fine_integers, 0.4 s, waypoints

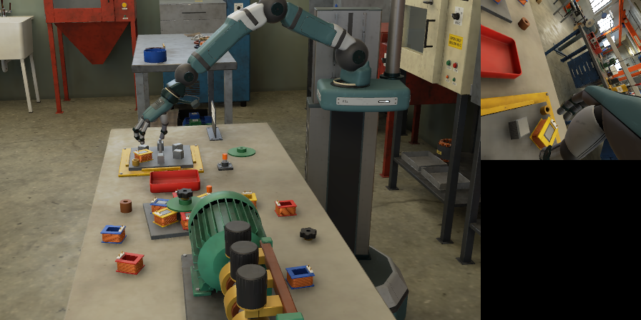R 291 -676 101, -21 -18 -96, 63 -78 1, 61, tips 15 9 125, 21 85 126, 4 85 125. Base. Camera 2146 -325 681, -94 -3 -33, -3 100 -1
29106,-67571,10125,28394,10051,-3991,6093,1491,893,12455,2125,8495,12572,363,8477,12508,0,0,0

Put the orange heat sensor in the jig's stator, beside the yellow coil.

30805,-50881,10965,29857,8379,-1193,6063,1494,904,12457,2126,8430,12572,369,8469,12520,1,0,2
